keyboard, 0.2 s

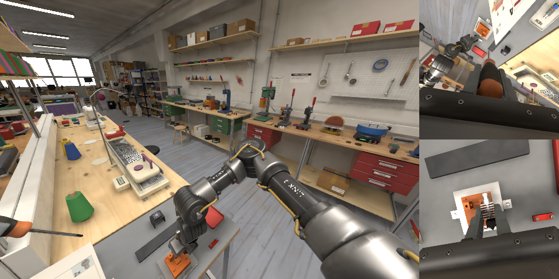R -103 596 328, -24 94 25, 71 0 71, 21. L -381 241 165, 44 81 38, -85 24 47, 31. Base. Camera 672, 0 40 92, 100 0 0

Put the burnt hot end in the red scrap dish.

R> d21 f2 w37 x21 L> x31
